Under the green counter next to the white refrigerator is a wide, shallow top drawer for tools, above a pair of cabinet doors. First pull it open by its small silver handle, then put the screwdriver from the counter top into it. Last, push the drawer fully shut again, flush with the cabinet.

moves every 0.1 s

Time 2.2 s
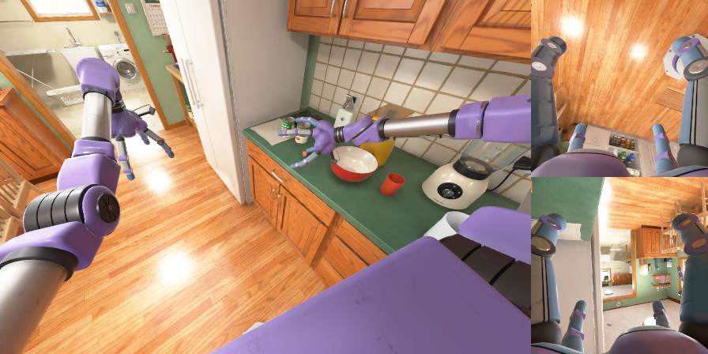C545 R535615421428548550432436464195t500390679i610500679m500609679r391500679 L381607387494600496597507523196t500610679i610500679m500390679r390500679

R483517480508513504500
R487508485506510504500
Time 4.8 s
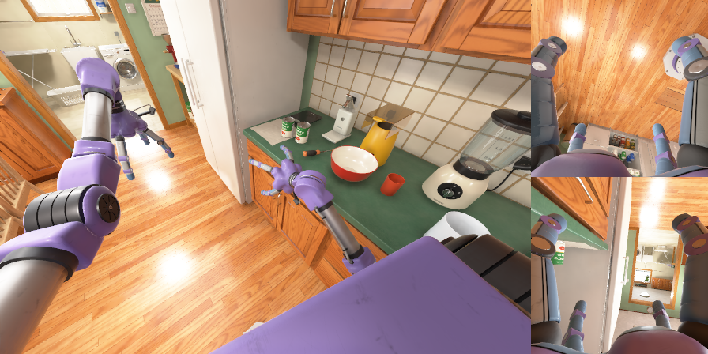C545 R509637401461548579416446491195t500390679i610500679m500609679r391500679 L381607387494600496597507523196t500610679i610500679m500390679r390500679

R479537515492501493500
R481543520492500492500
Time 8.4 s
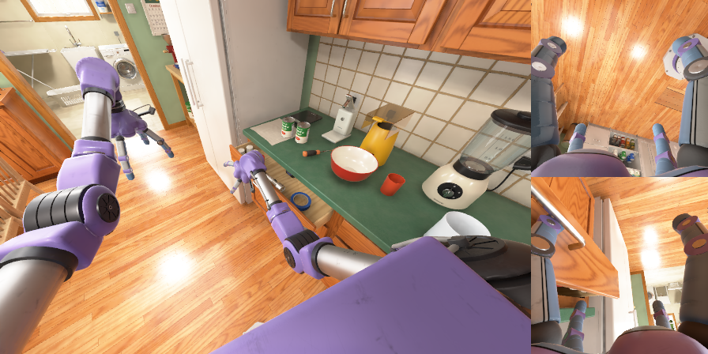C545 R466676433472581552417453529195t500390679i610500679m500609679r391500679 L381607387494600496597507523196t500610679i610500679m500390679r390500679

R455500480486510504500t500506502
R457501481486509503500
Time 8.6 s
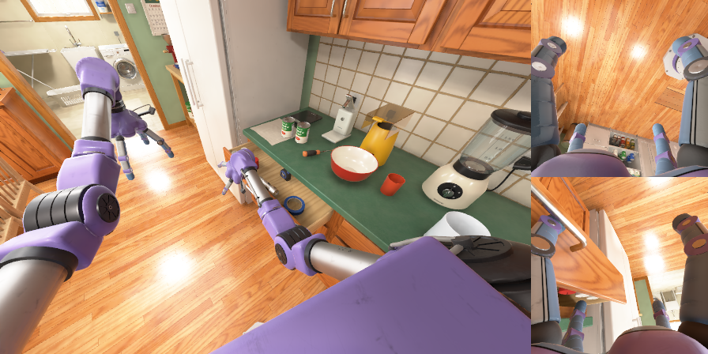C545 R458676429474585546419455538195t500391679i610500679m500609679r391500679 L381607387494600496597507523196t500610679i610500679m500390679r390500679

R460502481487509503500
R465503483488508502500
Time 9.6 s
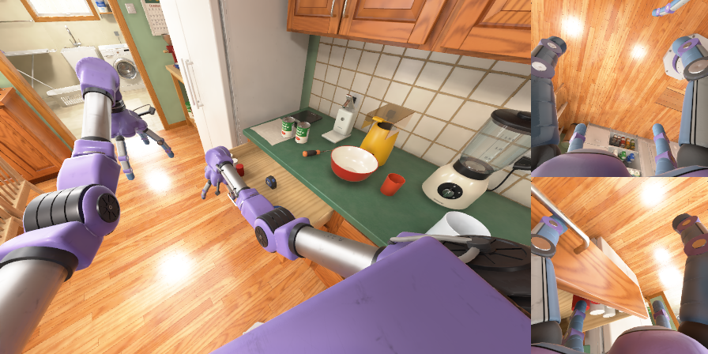C545 R439678420480593532427464559195t500392679i610500679m500609679r391500679 L381607387494600496597507523196t500610679i610500679m500390679r390500679

hold
Rt500499500
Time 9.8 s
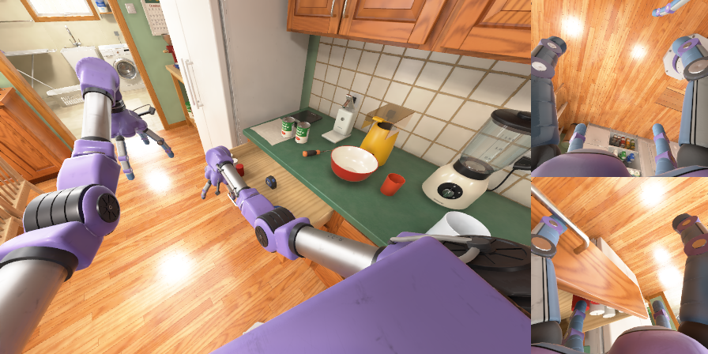C545 R439678420480593531427464559195t500392680i610500679m500609679r391500679 L381607387494600496597507523196t500610679i610500679m500390679r390500679

R500494500
R501483501t500499499
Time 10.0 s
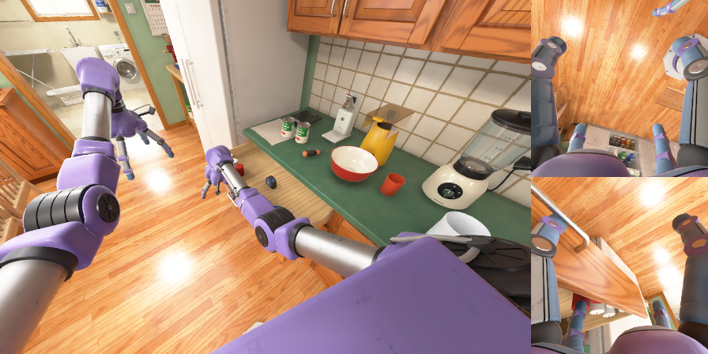C545 R439677420479593531428464559195t500391679i610500679m500609679r391500679 L381607387494600496597507523196t500610679i610500679m500390679r390500679

R499472498498499498500t500511500i488500500m500488500r512500500
R494467493494496493500t500511500
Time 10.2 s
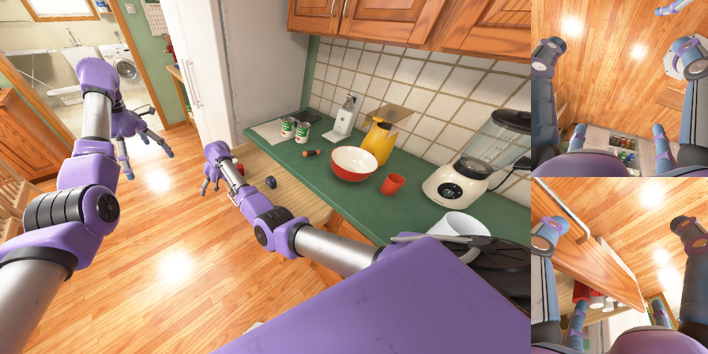C545 R439671419481594529426467558185t500397680i602500680m500602680r398500680 L381607387494600496597507523196t500610679i610500679m500390679r390500679

R494467491492493489500t500510500i489500500m500489500r511500500
R500468492492491486500t500506499i490500499m500490499r510500499
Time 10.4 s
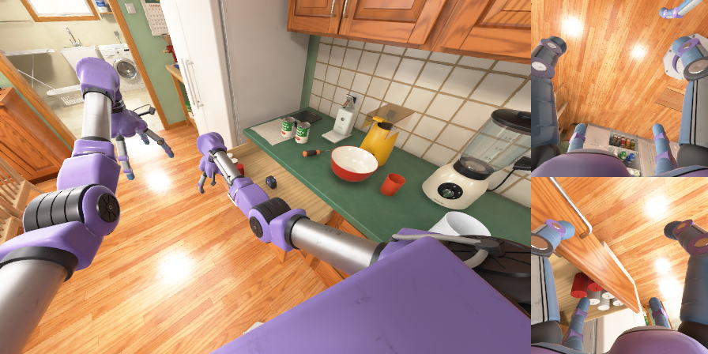C545 R438664417487596523420476556173t500403679i596500679m500596679r404500679 L381607387494600496597507523196t500610679i610500679m500390679r390500679

R510472494493489485500t500505500i489500500m500489500r511500500
R518476498493488486500t500505500i489500500m500489500r511500500
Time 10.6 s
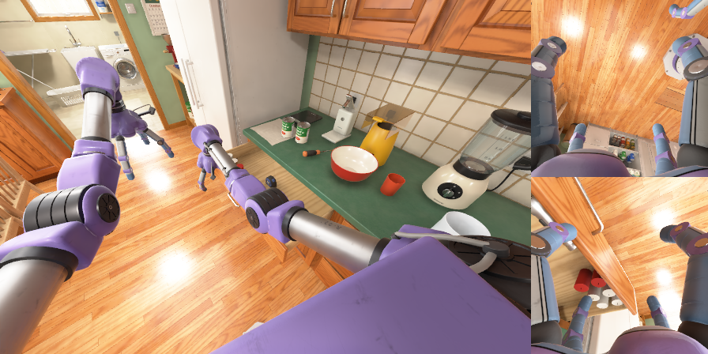C545 R440658416496598518414487550163t500406679i589500679m500589679r411500679 L381607387494600496597507523196t500610679i610500679m500390679r390500679

R525481502494488486500t500507500i488500500m500488500r512500500
R532484507495487486500t500508500i489500500m500489500r511500500
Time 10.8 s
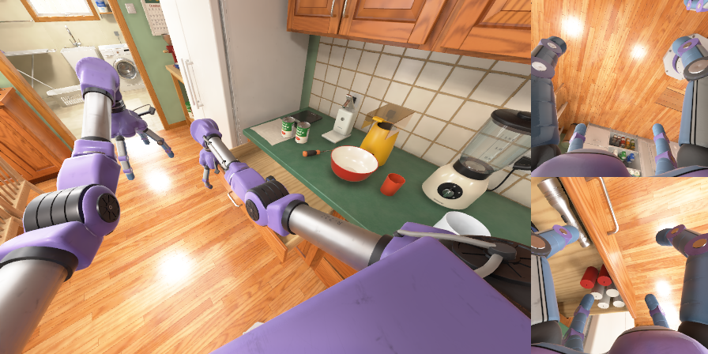C545 R445655416502599515410495544155t500409679i584500679m500584679r416500679 L381607387494600496597507523196t500610679i610500679m500390679r390500679

R536487510496486486500t500508500i489500500m500489500r511500500
R539489513496486487500t500509500i488500500m500488500r512500500
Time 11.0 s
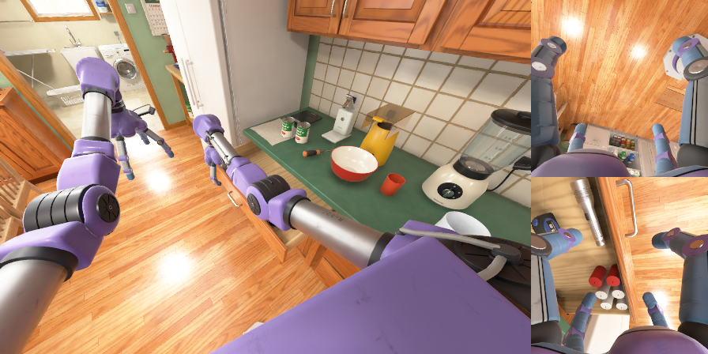C545 R454652418512598513406507532139t500416679i575500679m500575679r425500679 L381607387494600496597507523196t500610679i610500679m500390679r390500679

R542491514496487487500t500509500i488500500m500488500r512500500
R544492516496486487500t500509500i488500500m500488500r512500500
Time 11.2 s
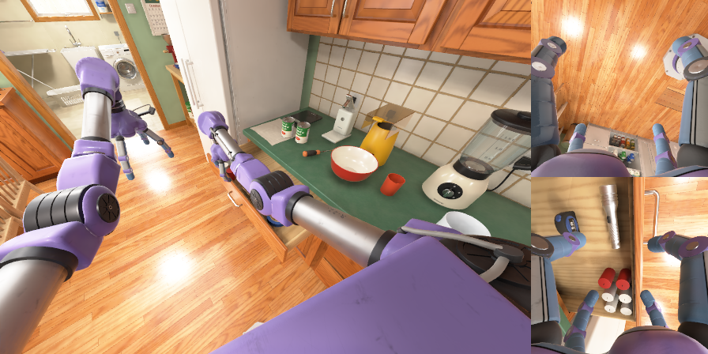C545 R463650422520597512404517522126t500422679i568500679m500568679r432500679 L381607387494600496597507523196t500610679i610500679m500390679r390500679

R545493516495486487500t500509500i488500500m500488500r512500500
R546493516495486487500t500509500i488500500m500488500r512500500
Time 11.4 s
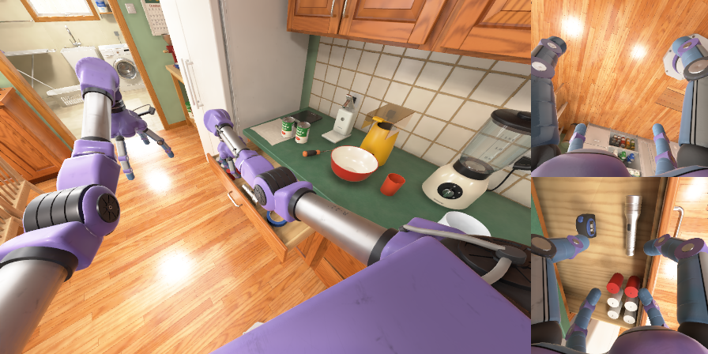C545 R471649424525596511404524514116t500426679i563500679m500563679r438500679 L381607387494600496597507523196t500610679i610500679m500390679r390500679

R546492517496487488500t500511500i488500500m500488500r512500500
R546492516496487488500t500512500i488500500m500488500r512500500
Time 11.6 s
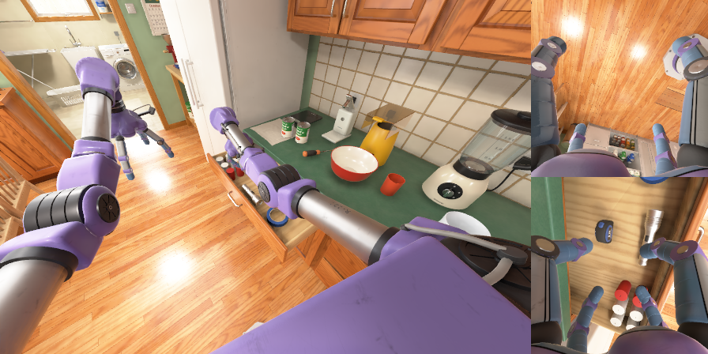C545 R483647429534593511406534501099t500435679i553500679m500553679r447500679 L381607387494600496597507523196t500610679i610500679m500390679r390500679

R546492516495486488500t500512500i488500500m500487500r512500500
R546492516494486488500t500513500i494500500m500494500r506500500
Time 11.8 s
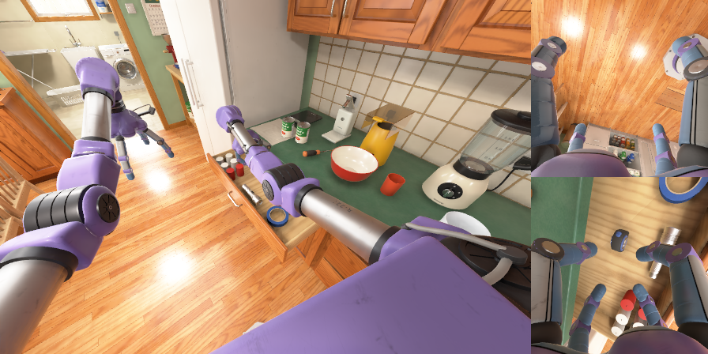C545 R493645432541591511410542490084t500443679i546500679m500546679r454500679 L381607387494600496597507523196t500610679i610500679m500390679r390500679

R546491517495487488500t500513500i495500500m500495500r505500500
R546491516495487488500t500512500
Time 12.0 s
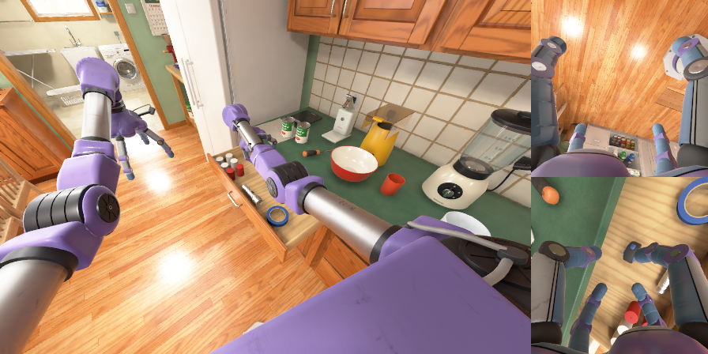C545 R503643436547587512415549480073t500451679i545500679m500544679r456500679 L381607387494600496597507523196t500610679i610500679m500390679r390500679

R547491516494486488500t500505498i489500497m500489497r511500497
R548491516494486488500t500504500i499500500m500499500r501500500
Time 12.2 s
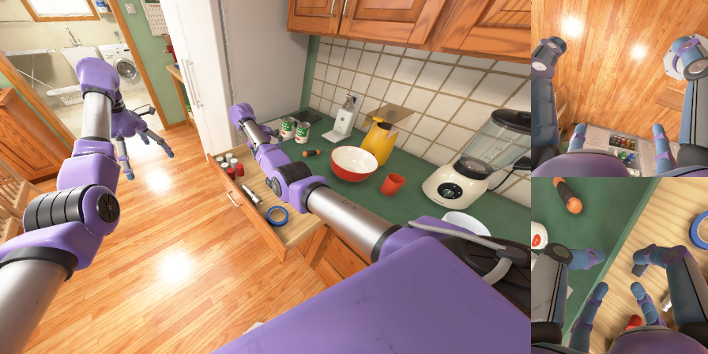C545 R513641439553584513422554468064t500455678i539500678m500539678r461500678 L381607387494600496597507523196t500610679i610500679m500390679r390500679

R548491516494487488500t500502500
R548491515493487487500
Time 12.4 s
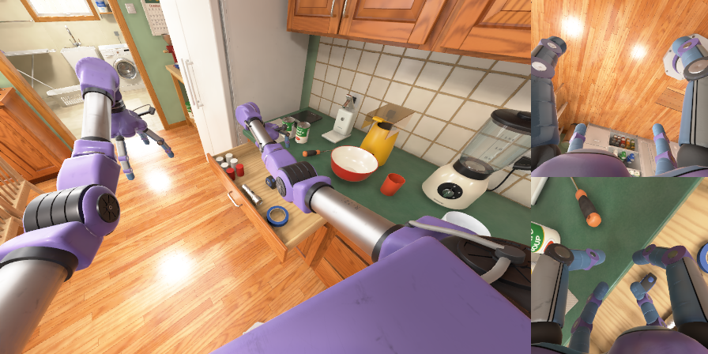C545 R523639443559580514430559459065t500457679i542500679m500542679r458500679 L381607387494600496597507523196t500610679i610500679m500390679r390500679

R548492515493487488500
R550493515493487488500
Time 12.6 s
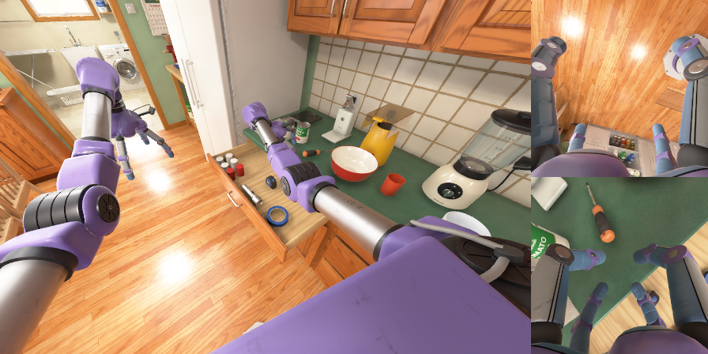C545 R534637446564575516440562449065t500457679i543500679m500542679r457500679 L381607387494600496597507523196t500610679i610500679m500390679r390500679

R551494515493487488500
R550495515493487488500
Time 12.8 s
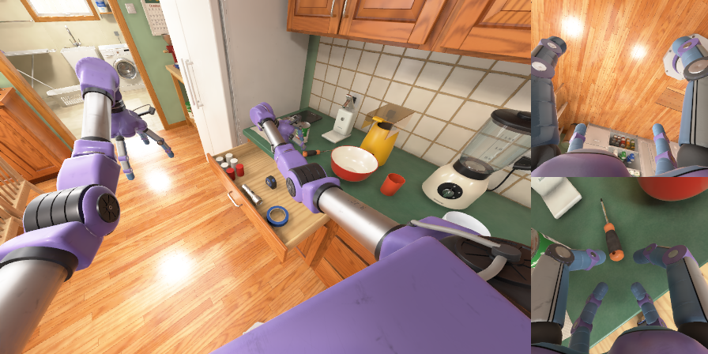C545 R542636448567572517448563442066t500457679i543500679m500542679r457500679 L381607387494600496597507523196t500610679i610500679m500390679r390500679

R549497514493487488500
R549499514493487488500
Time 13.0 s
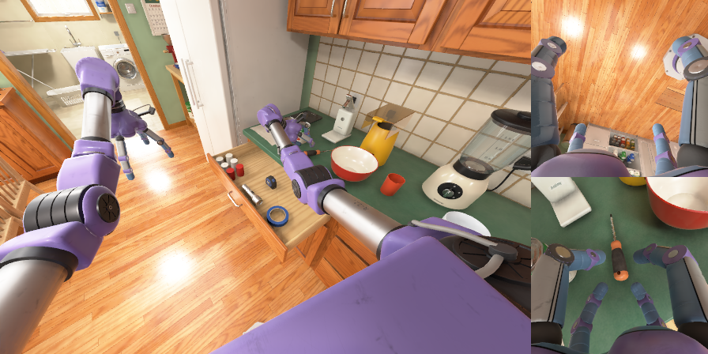C545 R555635452572566520462563432066t500457679i543500679m500542679r457500679 L381607387494600496597507523196t500610679i610500679m500390679r390500679

R545500514494488489500
R538501512495490491500
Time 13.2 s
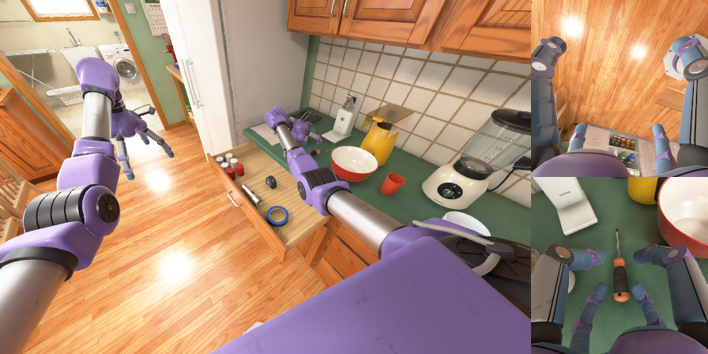C545 R565635455575561523472562427066t500457679i543500679m500542679r457500679 L381607387494600496597507523196t500610679i610500679m500390679r390500679

R525501508497493494500
R511501503
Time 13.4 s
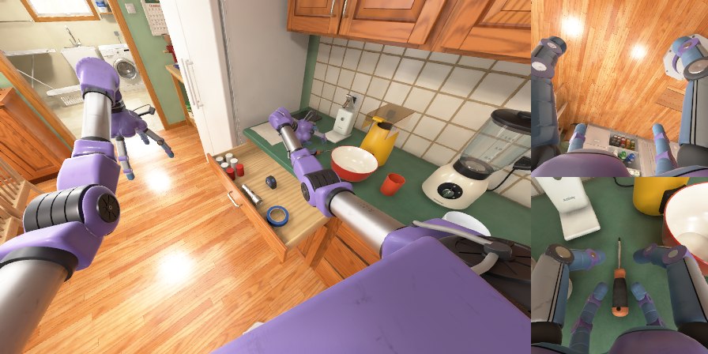C545 R569635457577559525478561424066t500457679i543500679m500542679r457500679 L381607387494600496597507523196t500610679i610500679m500390679r390500679

hold
hold
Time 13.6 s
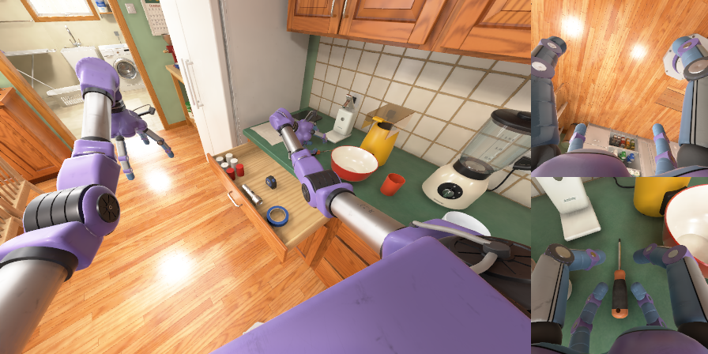C545 R569635457577559526478562424066t500457679i543500679m500542679r457500679 L381607387494600496597507523196t500610679i610500679m500390679r390500679

hold
R504509502
R508518504
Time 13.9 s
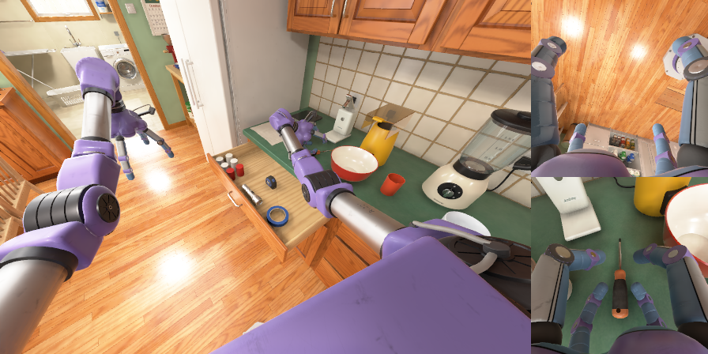C545 R570636457577559526478562425066t500457679i543500679m500542679r457500679 L381607387494600496597507523196t500610679i610500679m500390679r390500679

R509522504
R506520503
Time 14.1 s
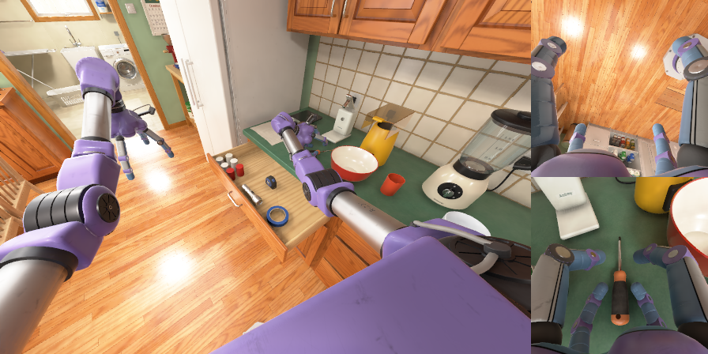C545 R572641458577559525478562425066t500457679i543500679m500542679r457500679 L381607387494600496597507523196t500610679i610500679m500390679r390500679

R503518501
R501515500t500506500i494500500m500494500r506500500
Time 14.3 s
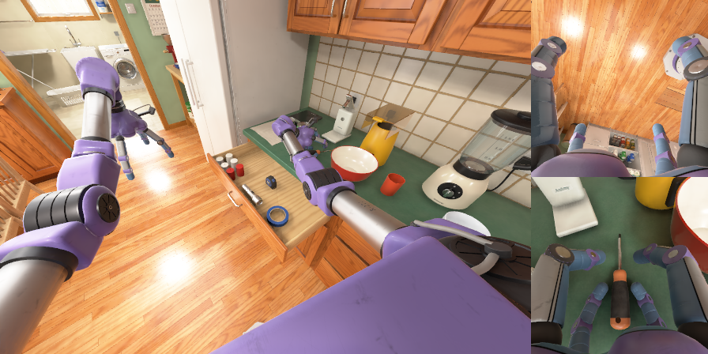C545 R573645458577559525478562425066t500457679i543500679m500542679r457500679 L381607387494600496597507523196t500610679i610500679m500390679r390500679

R500511500t500512500i488500500m500488500r512500500
R500508500t500512500i487500500m500487500r513500500
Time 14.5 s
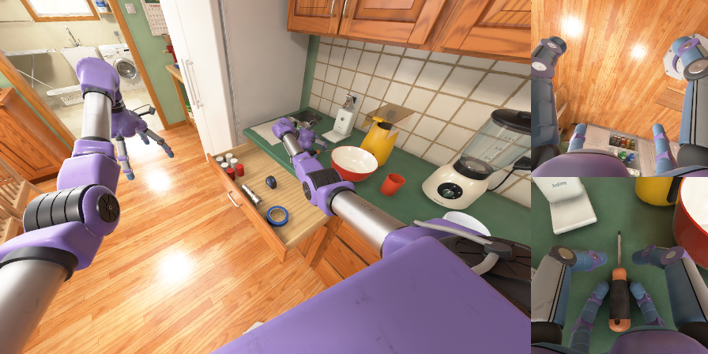C545 R573647458577559525478562425055t500463679i538500679m500537679r462500679 L381607387494600496597507523196t500610679i610500679m500390679r390500679

R500505500t500512500i487500500m500487500r513500500
R500504500t500512500i487500500m500487500r510500500
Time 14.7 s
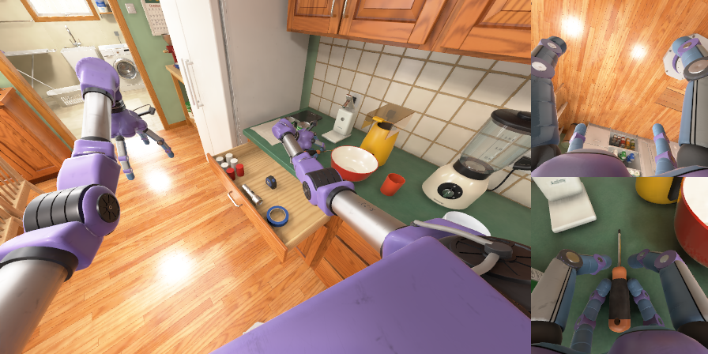C545 R573648458577559526478562425040t500471679i530500679m501531680r469499680 L381607387494600496597507523196t500610679i610500679m500390679r390500679

R500503500t500512500i487500499m499486499r499501499
R500502500t500500499i497500498m498495497r505502497
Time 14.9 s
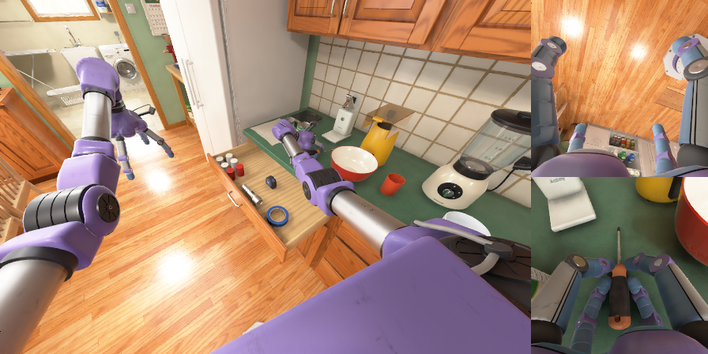C545 R573649458577559526478562425028t500479679i522500680m503526681r471497681 L381607387494600496597507523196t500610679i610500679m500390679r390500679

Rt500499497i497500495m497492493r511503494
R500501500t500502496i494500494m497489492r517504493
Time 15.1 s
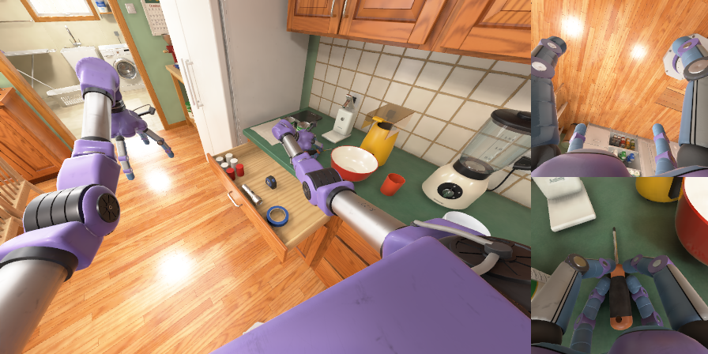C545 R573649458577559526478562425029t500477678i520500677m503526679r471496679 L381607387494600496597507523196t500610679i610500679m500390679r390500679

Rt500505496i492500494m497486492r517504492
Rt500505498i493500497r515504493
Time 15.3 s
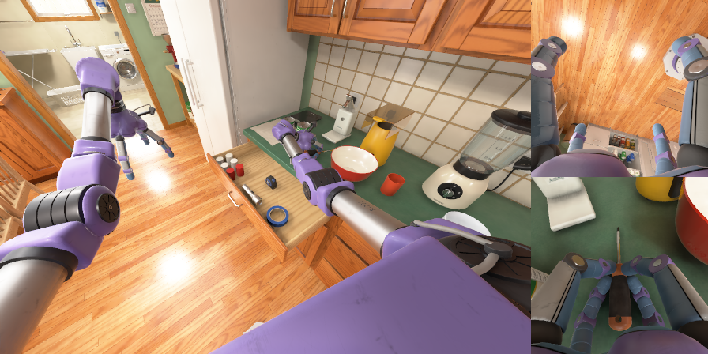C545 R573649458577559526478562425024t500481675i515500673m506525678r476495677 L381607387494600496597507523196t500610679i610500679m500390679r390500679

hold
R500498500i499500500m494487494
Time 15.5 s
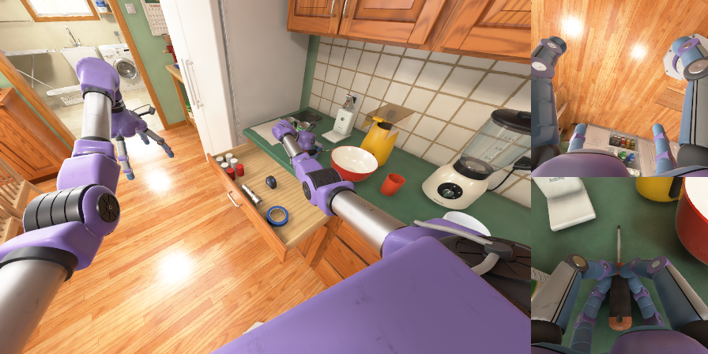C545 R573649458577559526478562425021t500483674i512500672m506524677r478493676 L381607387494600496597507523196t500610679i610500679m500390679r390500679

R500494500
R500488500
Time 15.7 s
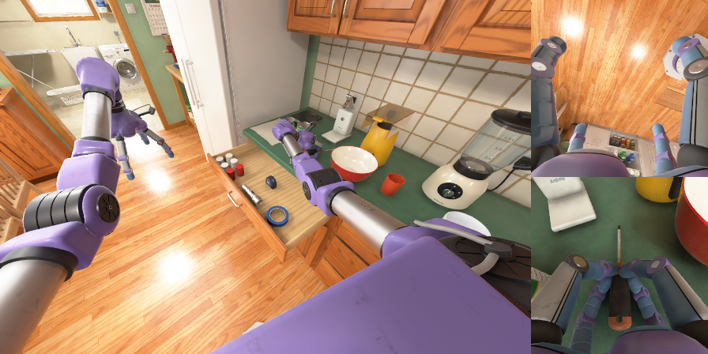C545 R573648458577559526478562425021t500483674i512500672m506524677r478493676 L381607387494600496597507523196t500610679i610500679m500390679r390500679

R500478500
R500472500
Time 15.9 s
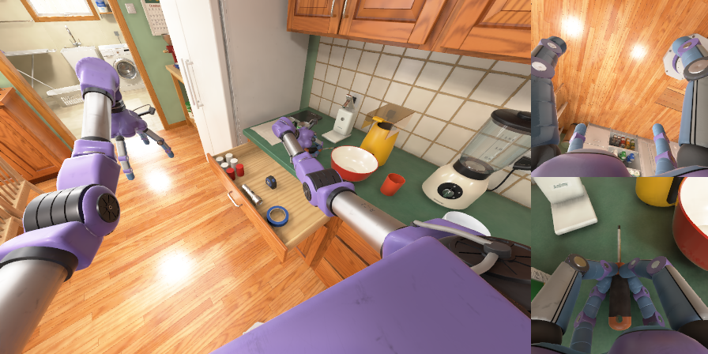C545 R573644458577559526478562425021t500483674i512500672m506524677r478493676 L381607387494600496597507523196t500610679i610500679m500390679r390500679

R500480500
hold
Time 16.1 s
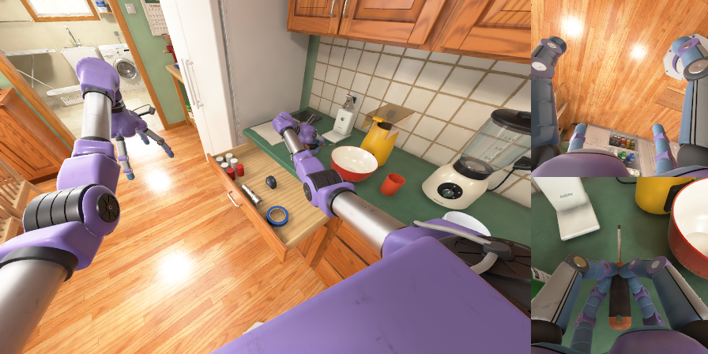C545 R572639458576559526478562425021t500483674i513500672m506524677r478493676 L381607387494600496597507523196t500610679i610500679m500390679r390500679

R501499500
hold
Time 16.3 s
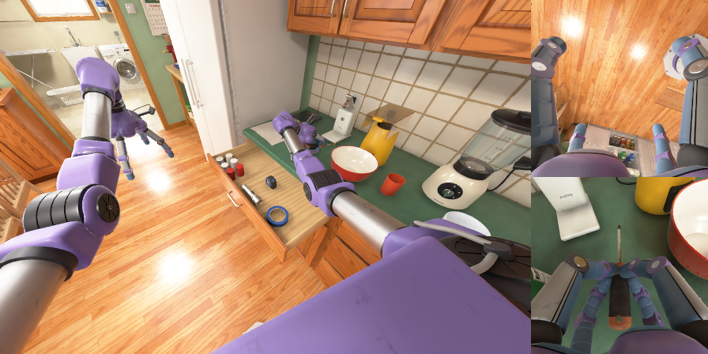C545 R573639458576559526478562425021t500483674i513500672m506524677r478493676 L381607387494600496597507523196t500610679i610500679m500390679r390500679

hold
hold
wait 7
